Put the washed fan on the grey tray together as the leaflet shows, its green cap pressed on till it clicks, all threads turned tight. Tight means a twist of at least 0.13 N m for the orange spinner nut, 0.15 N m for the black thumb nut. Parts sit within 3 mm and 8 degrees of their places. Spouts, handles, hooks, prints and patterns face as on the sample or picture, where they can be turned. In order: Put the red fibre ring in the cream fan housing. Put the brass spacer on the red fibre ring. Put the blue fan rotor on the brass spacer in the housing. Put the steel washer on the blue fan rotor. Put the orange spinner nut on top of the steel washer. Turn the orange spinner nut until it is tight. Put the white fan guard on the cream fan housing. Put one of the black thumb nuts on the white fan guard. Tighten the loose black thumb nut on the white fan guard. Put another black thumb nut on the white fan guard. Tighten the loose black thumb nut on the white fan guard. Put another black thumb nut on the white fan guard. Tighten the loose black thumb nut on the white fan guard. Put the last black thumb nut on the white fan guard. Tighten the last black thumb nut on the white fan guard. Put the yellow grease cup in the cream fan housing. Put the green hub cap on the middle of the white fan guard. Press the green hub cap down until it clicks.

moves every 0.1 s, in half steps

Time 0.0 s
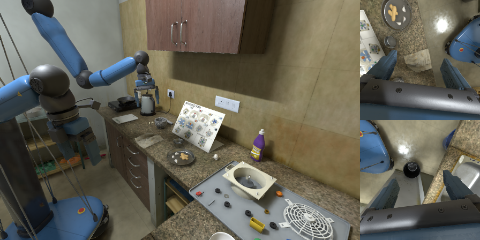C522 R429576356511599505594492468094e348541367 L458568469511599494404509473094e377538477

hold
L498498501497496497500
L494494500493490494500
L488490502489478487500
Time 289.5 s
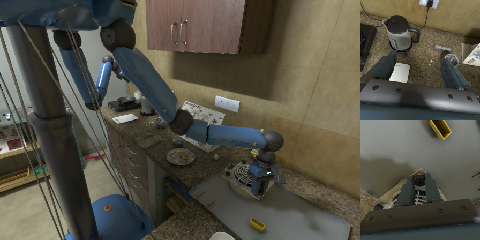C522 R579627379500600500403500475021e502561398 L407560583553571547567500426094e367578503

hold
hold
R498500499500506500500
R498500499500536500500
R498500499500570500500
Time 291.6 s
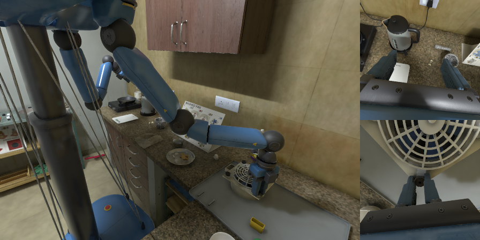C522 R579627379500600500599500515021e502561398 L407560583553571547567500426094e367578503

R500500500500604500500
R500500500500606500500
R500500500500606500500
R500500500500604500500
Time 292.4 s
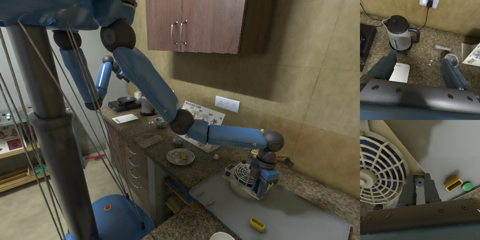C522 R579627379500600500516500401021e502561398 L407560583553571547567500426094e367578503

R500500500500550500500
R500498500500518500500
hold
hold
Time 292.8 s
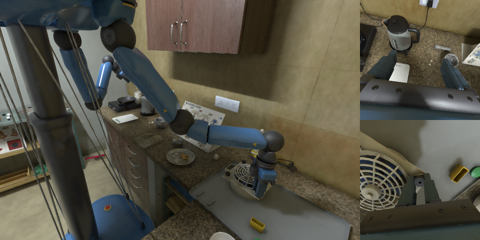C522 R579627379500600500493500400021e502561398 L407560583553571547567500426094e367578503

R500498500500500500510
R500498500500500500505
hold
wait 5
R500498500
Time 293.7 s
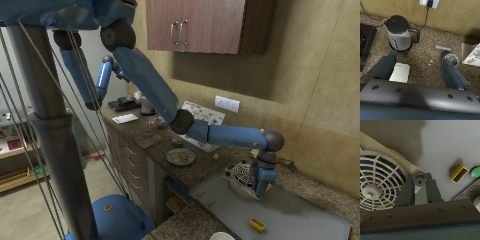C522 R579627379500600500493500400026e502561398 L407560583553571547567500426094e367578503

R500484500
R500470500500494500500
R498478499500464500500
R498494499500430500500
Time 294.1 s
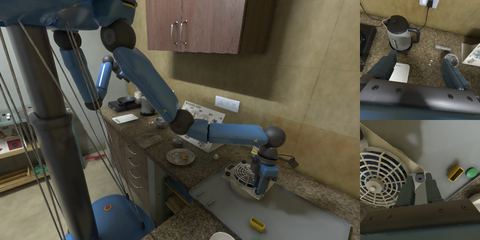C522 R580623379500600500499500400026e502561398 L408560583553571547567500426094e367578503

R500500500500408500500
R500500500500398500500
R499500502500396500500
R499500502500396500500
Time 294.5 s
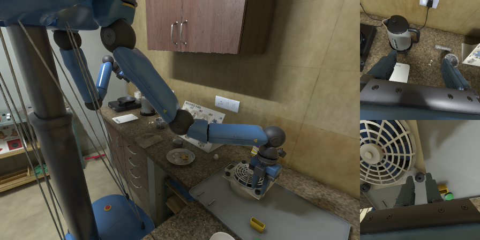C522 R579623379500600500571500429026e502561398 L408560583553571547567500426094e367578503

R500500500500396500500
R500498500500396500500
R498498499500394500500
R498500499500394500500
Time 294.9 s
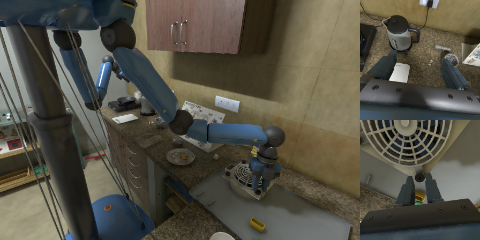C522 R579623379500600500600500501026e501562398 L407560583553571547567500426094e367578503

R500500500499396502500
R500500500499396502500
R499500502500396500500
R498500499500396500500
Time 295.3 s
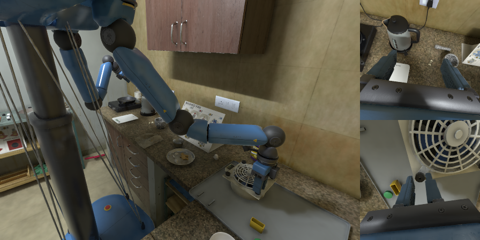C522 R579623379500600500569500572026e501562398 L407560583553571547567500426094e367578503

R498500499500396500500
R500498500500396500500
R500500500499394502500
R500500500499396502500
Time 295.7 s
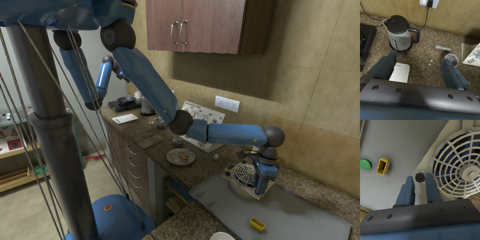C522 R579623378500600500497500600026e501562398 L407560583553571547567500426094e367578503

R500500500500396500500
R500498500500396500500
R500498500500394500500
R500500500500396500500
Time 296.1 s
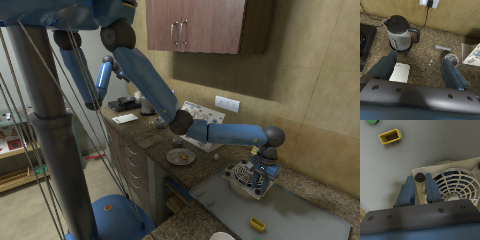C522 R579623379500600500427500568026e501562398 L407560583553571547567500426094e367578503

R500500500500396500500
R500500500500396500500
R500498500500402500500
R500502500500416500500
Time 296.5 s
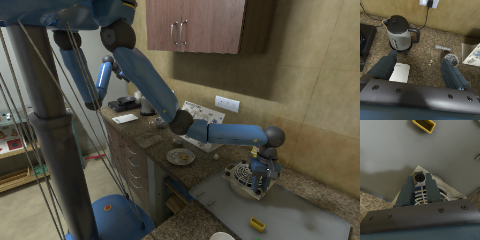C522 R579623379500600500400500498026e501562398 L407560583553571547567500426094e367578503

R500516500500450500500
R498528499
R501520498
R501508498
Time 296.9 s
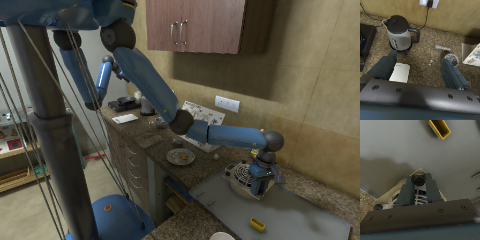C522 R579627378500600500403500476026e502561397 L407560583553571547567500426094e367578503

R500500500
R497498500500500500492
R500498500
R500500500
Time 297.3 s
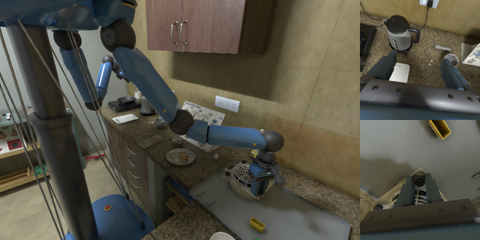C522 R579627378500600500403500476022e502561397 L407560583553571547567500426094e367578503

hold
R500500500500506500500
R500500500500536500500
R500500500500570500500
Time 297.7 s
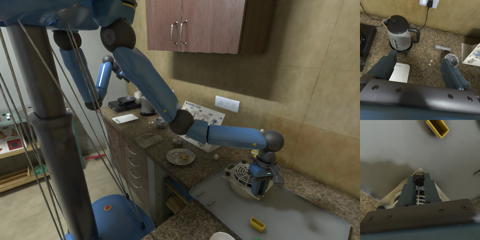C522 R579627378500600500401500487021e502561397 L407560583553571547567500426094e367578503

R500500500500592500500
R500500500500600500500
R500500500500604500500
R500500500500604500500
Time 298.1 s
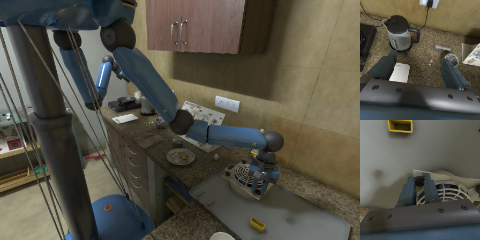C522 R579627378500600500418500557021e502561397 L407560583553571547567500426094e367578503

R500500500500604500500
R500500500500604500500
R500500500500604500500
R500500500500604500500
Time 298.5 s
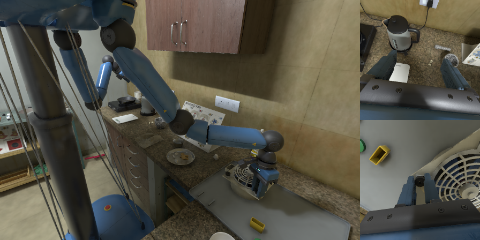C522 R579627378500600500483500598021e502561398 L407560583553571547567500426094e367578503

R500500500500606500500
R500500500500606500500
R500500500500604500500
R500500500500604500500
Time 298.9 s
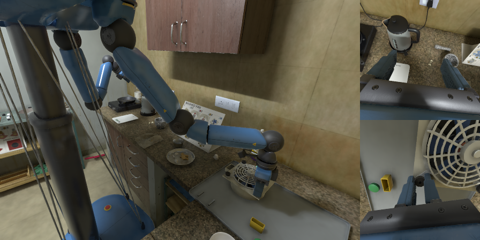C522 R579627379500600500558500581021e502561398 L407560583553571547567500426094e367578503

R500500500500604500500
R500500500500604500500
R500500500500604500500
R500500500500606500500
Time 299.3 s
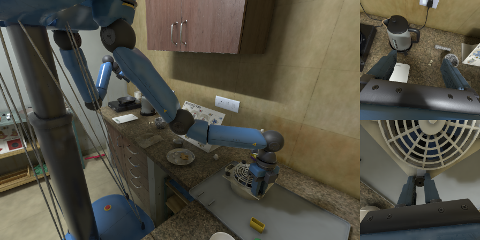C522 R579627379500600500599500516021e502561398 L407560583553571547567500426094e367578503

R500500500500606500500
R500500500500604500500
R500500500500604500500
R500500500500604500500
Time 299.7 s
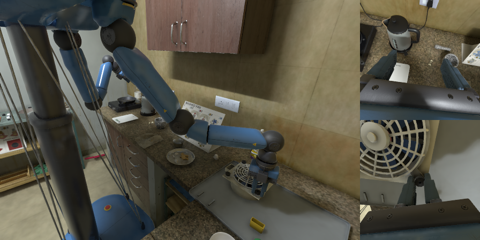C522 R579627379500600500586500449021e502561397 L407560583553571547567500426094e367578503

R500500500500604500500
R500500500500604500500
R500500500500598500500
R500500500500584500500
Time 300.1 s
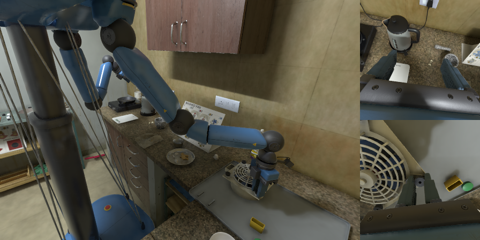C522 R579627379500600500516500401021e502561397 L407560583553571547567500426094e367578503

R500500500500550500500
R500500500500518500500
hold
hold
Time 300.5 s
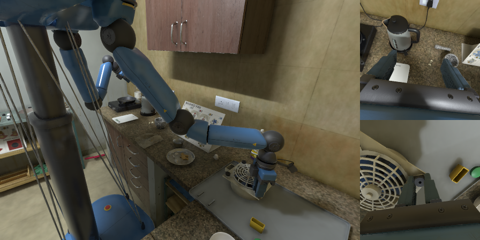C522 R579627379500600500493500400021e502561397 L407560583553571547567500426094e367578503

R500500500500500500510
R500500500500500500504
hold
hold
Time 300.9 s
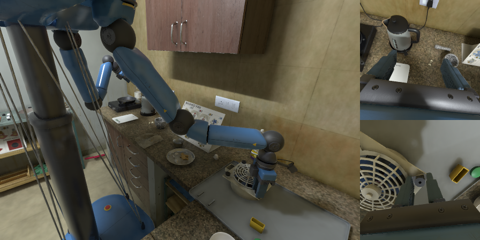C522 R579627379500600500493500400025e502561397 L407560583553571547567500426094e367578503

hold
hold
R500496500
R500482500
R500470500500494500500
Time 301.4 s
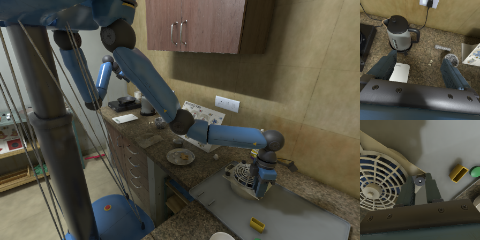C522 R579626379500600500493500400025e502561398 L407560583553571547567500426094e367578503

R500476500500464500500
R500492500500430500500
R500500500500408500500
R500500500500398500500
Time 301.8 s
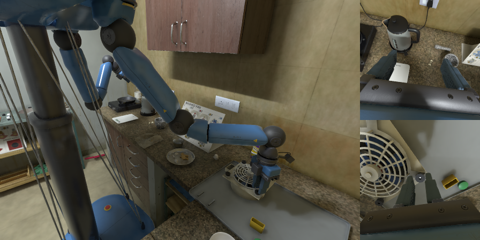C522 R579623379500600500538500408025e502561398 L407560583553571547567500426094e367578503

R500500500500396500500
R498500499500396500500
R497498500500396500500
R499498502500396500500
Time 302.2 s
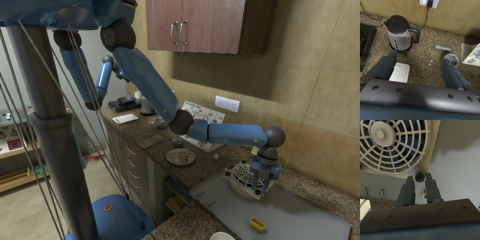C522 R579623379500600500593500462025e502562398 L407560583553571547567500426094e367578503

R500500500500396500500
R500500500500394500500
R500500500500394500500
R498500499500396500500
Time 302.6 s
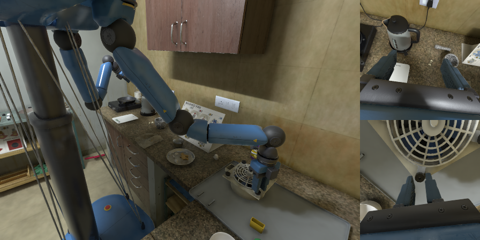C522 R579623379500600500592500540025e502562398 L407560583553571547567500426094e367578503

R498500499500396500500
R500500500499394502500
R500500500499396502500
R500498500500396500500
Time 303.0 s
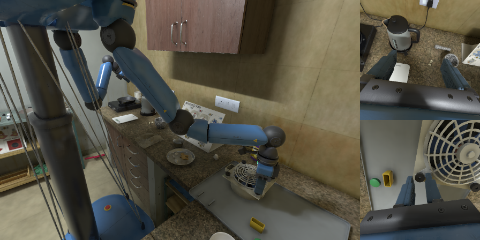C522 R579623379500600500536500593025e502561398 L407560583553571547567500426094e367578503

R500498500500396500500
R500500500500396500500
R498500499500394500500
R498500499500394500500
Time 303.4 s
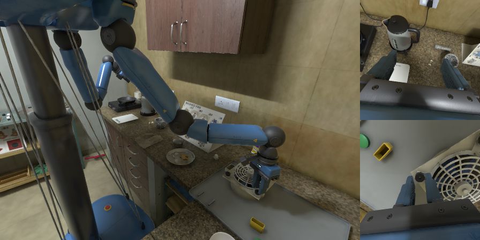C522 R579623378500600500459500591025e501562398 L407560583553571547567500426094e367578503

R500500500500396500500
R500500500500396500500
R500498500500396500500
R500498500500398500500
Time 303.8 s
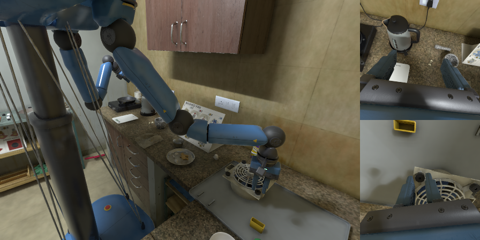C522 R579623378500600500406500535025e501562398 L407560583553571547567500426094e367578503

R500500500500402500500
R500502500500416500500
R500516500500450500500
R500530500500482500500
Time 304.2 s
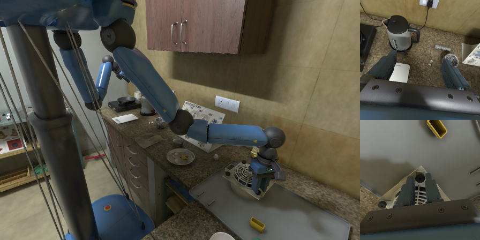C522 R579624379500600500403500477025e502561398 L407560583553571547567500426094e367578503

R501522498
R501506498
hold
R499500502500500500495
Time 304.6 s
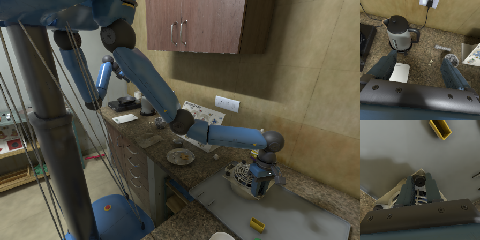C522 R579627378500600500403500475025e502561397 L407560583553571547567500426094e367578503

hold
R500500500500500500495
hold
R500498500498500499495
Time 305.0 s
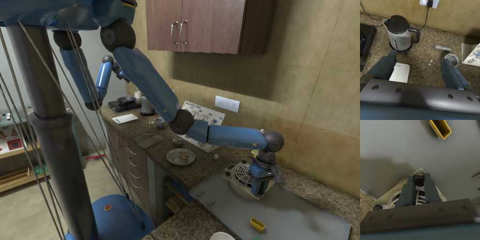C522 R579627379500600500403500475022e502561397 L407560583553571547567500426094e367578503

hold
R500498500500500500495
hold
R500498500500500500504
hold
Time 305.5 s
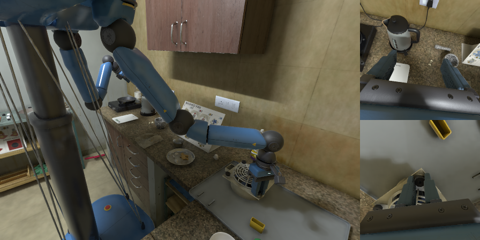C522 R579627379500600500403500475021e502561398 L407560583553571547567500426094e367578503

R500498500500506500500
R500498500500538500500
R500498500500572500500
R500498500500590500500
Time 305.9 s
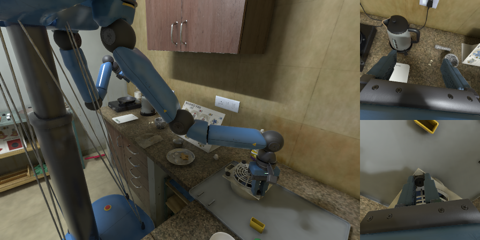C522 R579627379500600500401500512021e502561398 L407560583553571547567500426094e367578503

R500498500500600500500
R500498500500604500500
R500498500500604500500
R500498500501604498500
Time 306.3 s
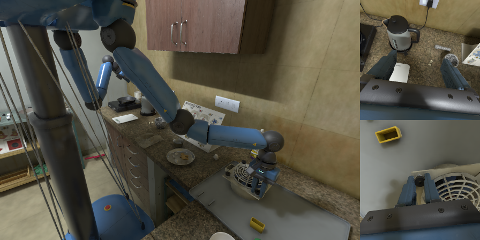C522 R579628379500600500438500579021e502561398 L408560583553571547567500426094e367578503

R498498499501604498500
R500498500500604500500
R500498500500606500500
R500498500500604500500
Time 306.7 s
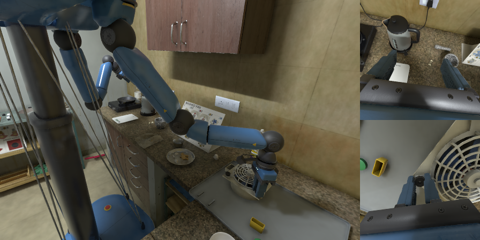C522 R579628379500600500503500600021e502561398 L407560583553571547567500426094e367578503

R500498500500604500500
R500498500500606500500
R500498500500606500500
R500498500500604500500
